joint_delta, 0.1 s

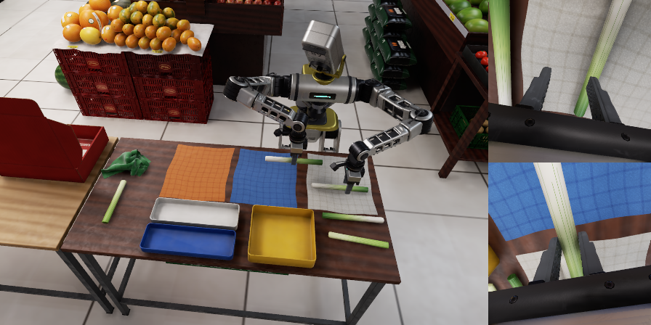R joints 120 35 -115 118 -71 73 -15, 367 -113 130, 0 0 -100, -100 1 0, 24. L joints 100 32 -104 97 -82 80 -27, 457 116 82, 0 0 -100, -100 1 0, 48. Torso joints 341. Base. Camera 1389 -234 1159, -69 -7 -72, -10 100 0

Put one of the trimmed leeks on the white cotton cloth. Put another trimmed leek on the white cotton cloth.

R484448511479500486531490 L501472494388521507413500 B500500500
